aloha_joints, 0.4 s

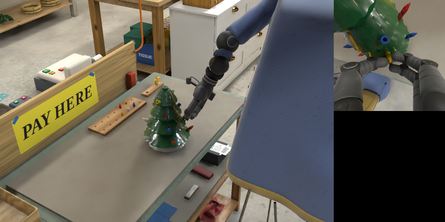R joints 89 75 -126 132 -30 -26 -150, 550 -322 130, 37 30 -88, 18 -95 -25, 4, tips 0 -14 158, 15 13 160, -15 10 159. Torso joints 864. Base. Camera -152 899 1070, 46 -70 -54, -85 -53 -3
[1.558, 1.308, -2.201, 2.296, -0.522, -0.462, -2.625, 0.02, 0.000, -0.014, 0.158, 0.015, 0.013, 0.160, -0.015, 0.010, 0.159, 0.864, 0.000, 0.000, 0.000]

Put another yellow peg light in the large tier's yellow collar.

[1.557, 1.308, -2.201, 2.296, -0.521, -0.462, -2.625, 0.07, 0.000, -0.019, 0.159, 0.015, 0.018, 0.160, -0.015, 0.014, 0.159, 0.864, 0.000, 0.000, 0.000]
